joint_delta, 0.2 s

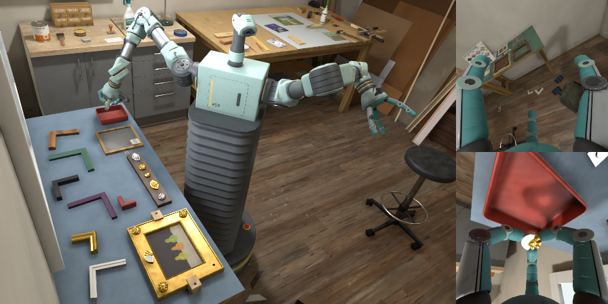R joints 60 136 -112 126 -144 54 -143, -16 -648 67, -6 -39 -92, 78 -59 19, 26, tips 0 -22 132, 18 10 132, -17 10 132. L joints 128 17 59 137 64 128 109, 199 621 440, 61 64 -47, 72 -70 -3, 142, tips 0 82 147, 71 -41 147, -71 -41 147. Torso joints 437. Base. Camera 1356 246 1053, -78 -13 -62, -25 96 12

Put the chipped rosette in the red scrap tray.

R504486498502488510509485t500513492i481491486m519491485 B500500500
